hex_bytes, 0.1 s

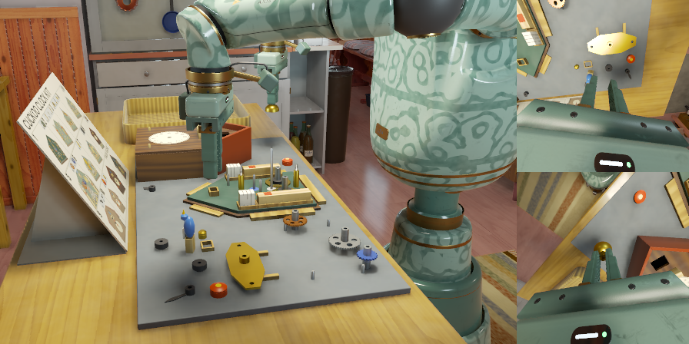R 35 329 1358, 0 100 1, -31 1 -95, 11. L -72 296 780, -1 100 -1, -15 -1 -99, 22. Base. Camera 475, 0 36 93, 100 1 0

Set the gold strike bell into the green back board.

7F4928806800800800FFF800800800800800800CDD800800800
